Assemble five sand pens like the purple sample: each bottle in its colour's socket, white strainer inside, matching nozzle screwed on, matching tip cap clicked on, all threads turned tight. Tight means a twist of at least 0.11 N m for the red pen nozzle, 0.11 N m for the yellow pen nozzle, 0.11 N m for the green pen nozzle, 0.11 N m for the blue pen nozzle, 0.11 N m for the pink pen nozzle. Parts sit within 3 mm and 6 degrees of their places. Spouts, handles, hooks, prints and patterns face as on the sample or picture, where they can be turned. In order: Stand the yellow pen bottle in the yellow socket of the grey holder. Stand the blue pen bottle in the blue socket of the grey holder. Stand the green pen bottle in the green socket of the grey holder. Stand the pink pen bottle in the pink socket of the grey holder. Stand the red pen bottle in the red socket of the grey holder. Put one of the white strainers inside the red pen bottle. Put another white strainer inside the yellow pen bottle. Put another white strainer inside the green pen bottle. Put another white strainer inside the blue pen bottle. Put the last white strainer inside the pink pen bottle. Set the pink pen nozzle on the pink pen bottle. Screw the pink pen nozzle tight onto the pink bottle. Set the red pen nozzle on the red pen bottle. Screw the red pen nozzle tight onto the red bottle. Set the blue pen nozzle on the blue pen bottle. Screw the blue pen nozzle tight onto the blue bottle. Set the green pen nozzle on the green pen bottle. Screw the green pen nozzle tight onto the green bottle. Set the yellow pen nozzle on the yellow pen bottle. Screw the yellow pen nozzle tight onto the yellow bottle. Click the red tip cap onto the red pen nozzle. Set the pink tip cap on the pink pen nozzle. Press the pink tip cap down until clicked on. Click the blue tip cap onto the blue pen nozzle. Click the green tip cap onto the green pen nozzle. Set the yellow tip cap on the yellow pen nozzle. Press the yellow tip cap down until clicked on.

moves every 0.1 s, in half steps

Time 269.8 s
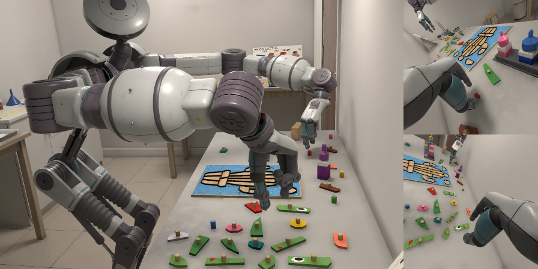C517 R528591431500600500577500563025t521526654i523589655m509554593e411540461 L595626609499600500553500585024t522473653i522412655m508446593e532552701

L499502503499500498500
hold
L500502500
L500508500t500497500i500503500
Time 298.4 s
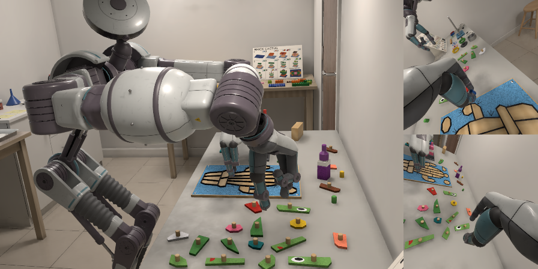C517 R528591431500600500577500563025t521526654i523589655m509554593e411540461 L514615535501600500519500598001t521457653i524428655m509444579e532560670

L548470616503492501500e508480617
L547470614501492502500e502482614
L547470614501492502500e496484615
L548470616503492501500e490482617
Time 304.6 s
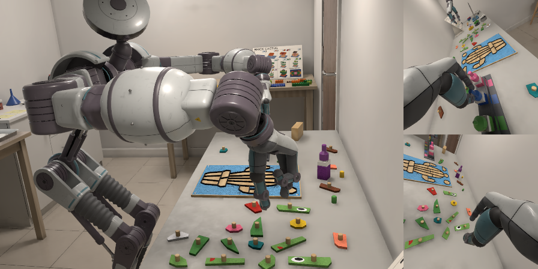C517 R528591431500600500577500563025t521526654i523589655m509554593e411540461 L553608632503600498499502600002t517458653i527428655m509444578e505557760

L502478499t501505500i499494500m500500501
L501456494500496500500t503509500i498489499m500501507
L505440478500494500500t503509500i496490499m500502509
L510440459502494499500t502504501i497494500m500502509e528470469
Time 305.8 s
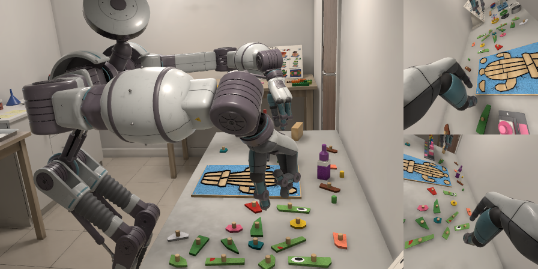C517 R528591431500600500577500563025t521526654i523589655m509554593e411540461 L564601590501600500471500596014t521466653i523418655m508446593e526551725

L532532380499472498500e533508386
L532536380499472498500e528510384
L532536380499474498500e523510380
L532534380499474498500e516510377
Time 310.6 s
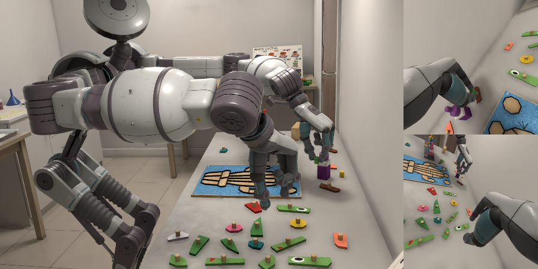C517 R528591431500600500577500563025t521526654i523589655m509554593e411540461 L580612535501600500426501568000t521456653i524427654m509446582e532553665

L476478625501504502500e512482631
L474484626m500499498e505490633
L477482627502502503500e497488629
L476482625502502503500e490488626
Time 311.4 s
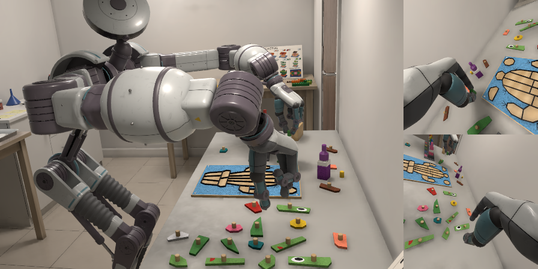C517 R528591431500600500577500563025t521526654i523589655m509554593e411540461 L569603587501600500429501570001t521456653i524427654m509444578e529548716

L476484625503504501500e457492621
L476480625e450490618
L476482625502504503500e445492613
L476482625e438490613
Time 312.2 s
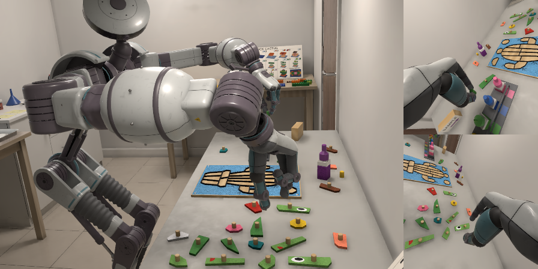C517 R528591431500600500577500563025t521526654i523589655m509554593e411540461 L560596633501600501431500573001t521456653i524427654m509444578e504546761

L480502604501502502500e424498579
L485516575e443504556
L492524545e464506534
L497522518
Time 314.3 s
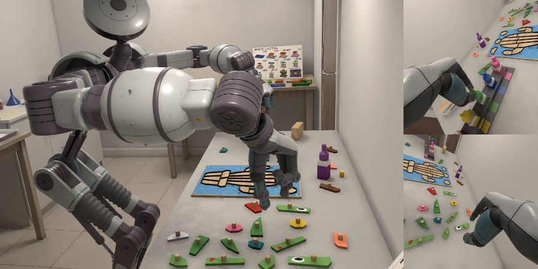C517 R528591431500600500577500563025t521526654i523589655m509554593e411541461 L556605651501600499432502573000t522456653i524427654m509444578e490549775

hold
L500500500
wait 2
L500502500t504479492i503520493m500501501
L500504500t505471488i505527489
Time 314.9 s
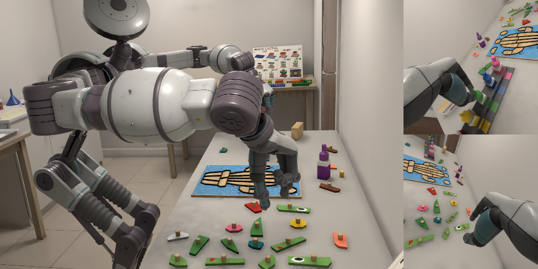C517 R528591431500600500577500563025t521526654i523589655m509554593e411541461 L556606651501600499432502573000t522456653i524427654m509444579e490549775

L500506500
L500508500i505528488
L500510500t504479493i504522492m500499499
L500512500t503486496i502516495m500499498
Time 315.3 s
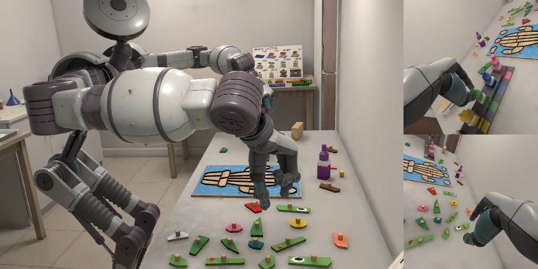C517 R528591431500600500577500563025t521526654i523589655m509554593e411541461 L556607651501600499432502573000t522454653i527427655m509445579e490550775

L500512500t503489497i499513496
L500516500t504485495i501516495
L500520500t505481493i502518493m500500501
L500522500t506478492i504521492
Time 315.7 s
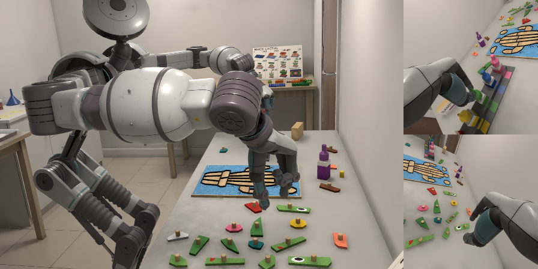C517 R528591431500600500577500563025t521526654i523589655m509554593e411541461 L556608651502600499432502573000t521455653i524427655m509444577e490550775

L500524500t506476491i505524490
L502502499t503472489i505528488
L500500500t503472489
hold
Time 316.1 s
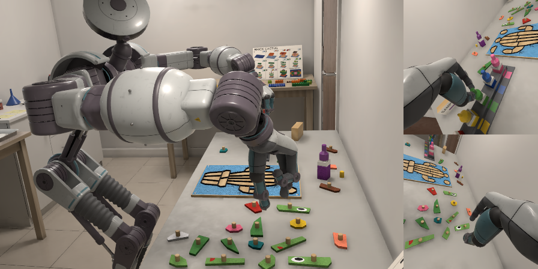C517 R528591431500600500577500563025t521526654i523589655m509554593e411541461 L557608651501600499432502573000t520453652i527428654m509444578e490551775

Lt506474489
hold
hold
Lt507479492i501523491
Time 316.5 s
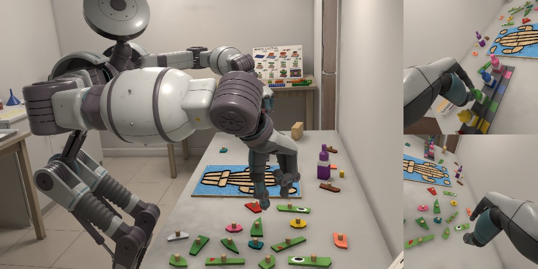C517 R528591431500600500577500563025t521526654i523589655m509554593e411541461 L556608651501600499432502573000t519453652i527428654m509444578e490551775

Lt504487496i500514495
L500500500500502500500t501497499i501503499
L500500500500504500500t500500499i503500500
Lt500500499i502500500
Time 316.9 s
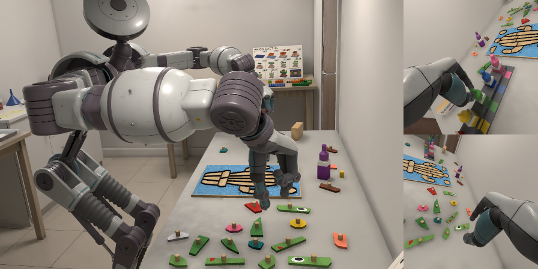C517 R528591431500600500577500563025t521526654i523589655m509554593e411541461 L557608651501600499433502574000t519454652i526427655m509444578e490551775

Li501500500
Lt500501500
L500494500t500503500i500497499
L500470500500498500500t501510501i498491500m500501505
L503448493t502511501i496490500m500502509
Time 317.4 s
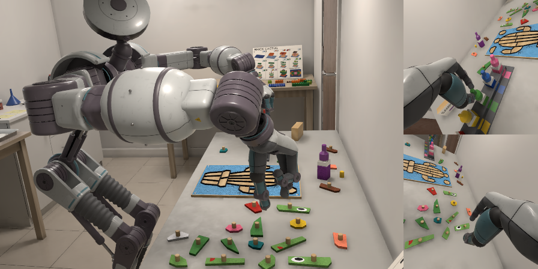C517 R528591431500600500577500563025t521526654i523589655m509554593e411541461 L557606651501600499433502574005t519459652i527423654m509444580e490550775

L510434475502500499500t503507501i497494500m500502509
L520438452502504499500i498499500m499501508e545474458
L537452426503510498500i499501500m499500506e566476436
L547472405503518498500m500500503e577482420
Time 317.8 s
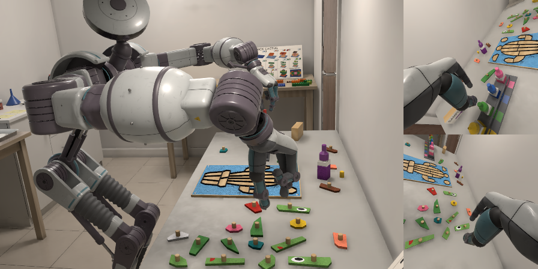C517 R528591431500600500577500563025t521526654i523589655m509554593e411540461 L561594642502600499435502576014t521466653i523417655m508446591e498546768

L552494390504524495500m500499502e584494404
L554504382503526493500e582500396
L555516379503526493500e577504389
L558516380503526493500
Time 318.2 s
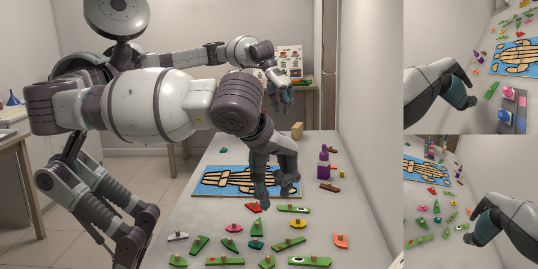C517 R528591431500600500577500563025t521526654i523589655m509554593e411541461 L572594620505600502449501586014t521466653i523417655m508446592e515545748

L558520380505526492500
L556522381502528492500
L556520381502528492500e549514378
L557520383502526492500e543512375
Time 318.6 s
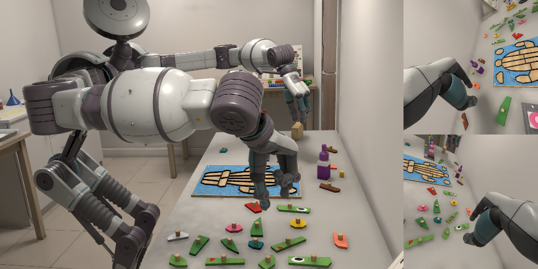C517 R528591431500600500577500563025t521526654i523589655m509554593e411540461 L583598596509600503466500594014t521466653i523417655m508446592e527548723

L556520381502526492500e535514373
L556524381501526490500e529520367
L557530383501528490500e519526366
L555540391501526490500e512532366
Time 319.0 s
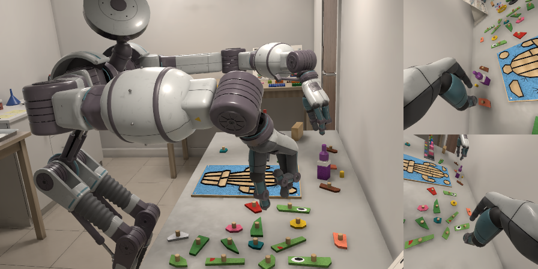C517 R528591431500600500577500563025t521526654i523589655m509554593e411541461 L595602572514599503484499599014t521466653i523417655m508446592e533551696

L549552404499524491500e502538381
L540566419499520491500e495542397
L530580442499516494500e492548418
L521584461500510496500
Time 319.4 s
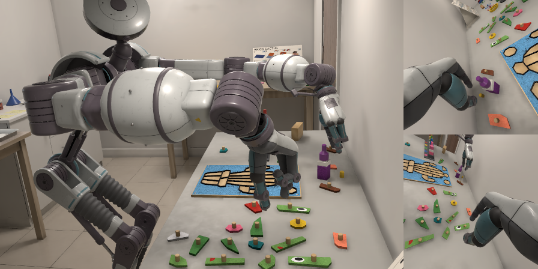C517 R528591431500600500577500563025t521526654i523589655m509554593e411541461 L603615555518598500499500600014t521466653i523417655m508446592e533559673

L513576483
L507556493
L503530501499500498500
hold
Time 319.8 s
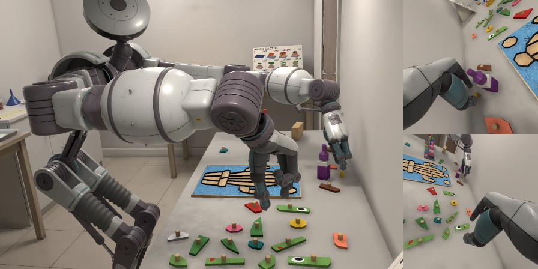C517 R528591431500600500577500563025t521526654i523589655m509554593e411541461 L605626553519598500501500600014t521466653i523417655m508446592e531566668

hold
hold
L504516500
L509530499
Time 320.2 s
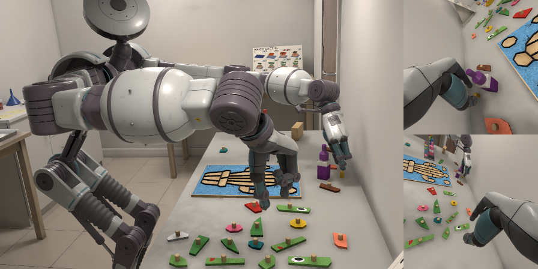C517 R528591431500600500577500563025t521526654i523589655m509554593e411541461 L605627553520598500501500600014t521466653i523417655m508446592e531566668

L509540499
L507532500
L504520500
hold
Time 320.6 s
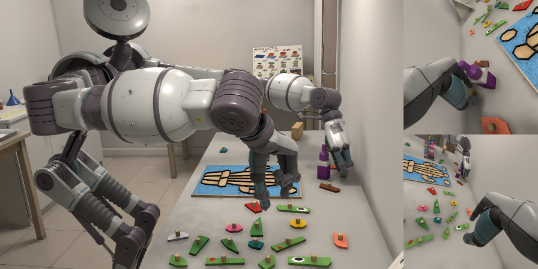C517 R528591431500600500577500563025t521526654i523589655m509554593e411541461 L606634552519598500501500600014t521466653i523417655m508446592e530570666

L500500500
hold
hold
L500502500t500497500i500503500
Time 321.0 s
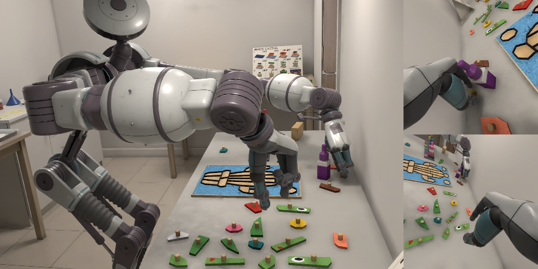C517 R528591431500600500577500563025t521526654i523589655m509554593e411541461 L606634552520598500501500600014t521466653i523417655m508446592e530570666

Lt500496500i500504500
L500502500i500504500
Lt500497500i501505500
Lt500497500i501505500
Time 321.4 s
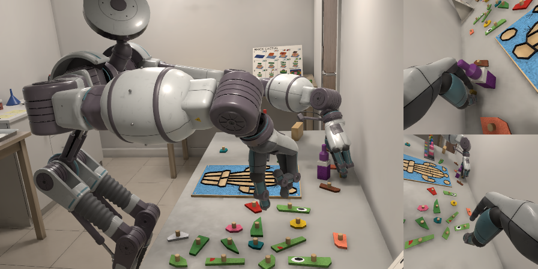C517 R528591431500600500577500563025t521526654i523589655m509554593e411541461 L606634552520598500501500600007t522461653i524423655m508445593e530570666

Lt500497500i501505500
Lt500497500i500505500
Lt500497500i500504500
Lt500501500i500501500
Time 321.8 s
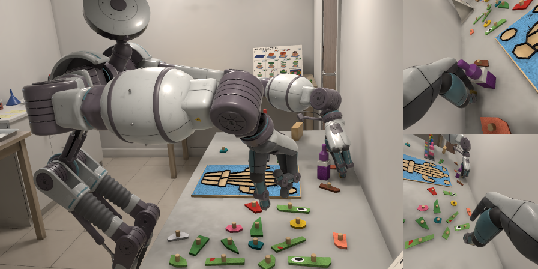C517 R528591431500600500577500563025t521526654i523589655m509554593e411541461 L606634552520598500501500600003t522459653i524427655m508445593e530570666

L500496500t500496499i501504499m500500499
L501476502t501491497i502509497m500501496e504480507
L499450503t501487496i502512496e507466512
L496420512m500500496e510456524
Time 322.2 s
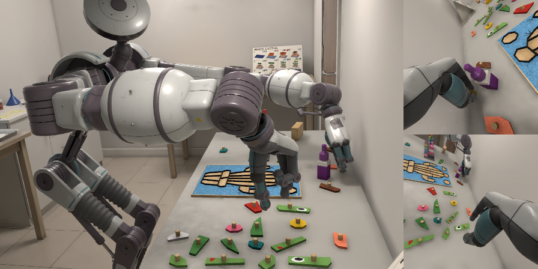C517 R528591431500600500577500563025t521526654i523589655m509554593e411541461 L607628553520598500501500600000t521458652i525428655m508446589e531567667

L489404523500502500500t501488497i501512496m500500496e511450540
L483404541m500500496
L477416559500502500500t502488497m500500496
L472434576500504500500m500500496
